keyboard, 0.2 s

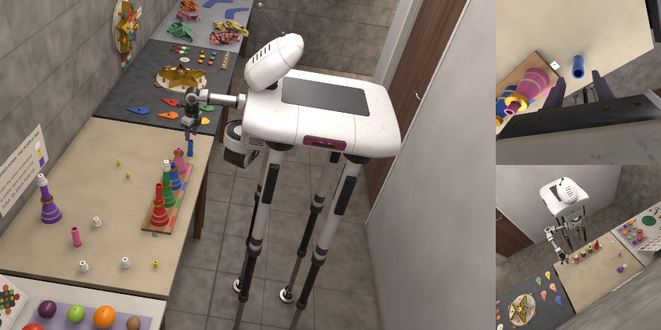R -132 1179 1613, 0 100 -1, 46 0 89, 50. Base. Camera 1301, 8 63 77, 99 -12 0

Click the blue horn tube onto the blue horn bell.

> f21
